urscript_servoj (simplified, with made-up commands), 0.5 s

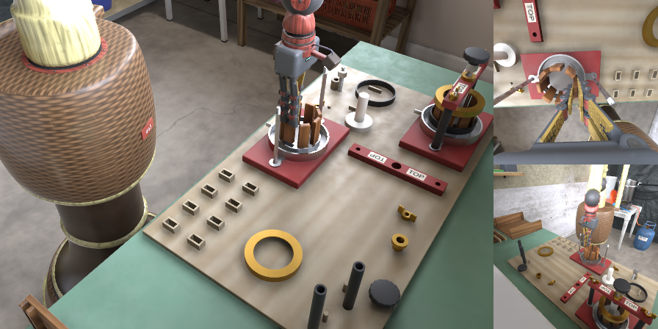R joints -5 15 37 97 0 31 -154, 542 42 900, 0 0 -100, -37 -93 0, 8. Torso joints 265. Camera 663 -780 1530, -19 70 -69, 96 26 0
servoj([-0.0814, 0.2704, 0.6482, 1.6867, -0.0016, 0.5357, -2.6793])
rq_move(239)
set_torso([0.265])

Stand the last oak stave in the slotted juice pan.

servoj([-0.0802, 0.2801, 0.6532, 1.6827, -0.0015, 0.5253, -2.6803])
rq_move(255)
